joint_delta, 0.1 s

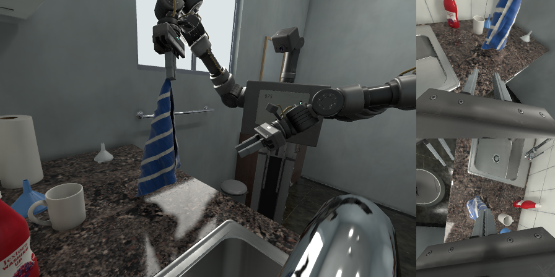R joints 144 26 -130 75 -63 48 -136, 613 -260 399, 28 27 -92, 94 12 32, 2. L joints 108 22 -108 120 -25 -26 -59, 526 -54 189, 45 -72 -54, -85 -53 0, 33. Torso joints 743. Camera 1088 99 396, -86 -41 -29, -45 89 7

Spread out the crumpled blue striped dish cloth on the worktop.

R502517543570503461556498 L459530497545541442447500
